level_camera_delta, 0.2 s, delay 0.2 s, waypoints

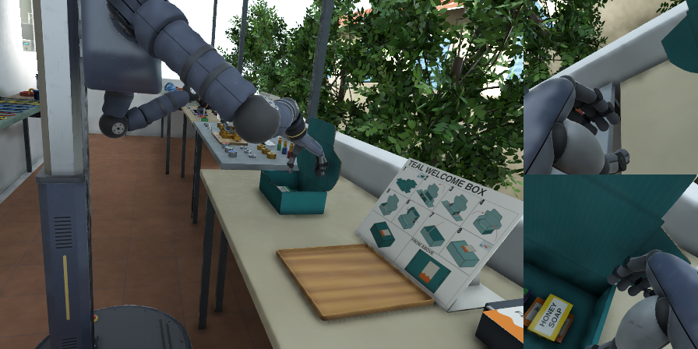R 166 286 1074, -5 98 20, 96 -1 27, 75, tips 15 1 124, 21 92 125, 4 92 125, -12 92 122, -27 92 108. L -79 231 1402, 45 89 3, -81 42 -40, 30, tips 15 -25 124, 21 -69 125, 4 -69 125, -12 -70 122, -27 -72 109. Base. Camera 1234, 3 28 96, 99 -11 0

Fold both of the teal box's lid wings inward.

R604410426561499518499t500499500i500500500m500500500r500500500l500501500 L499500499500499498499t500500500i501500500m500501500r500500500l500500500 B500500500
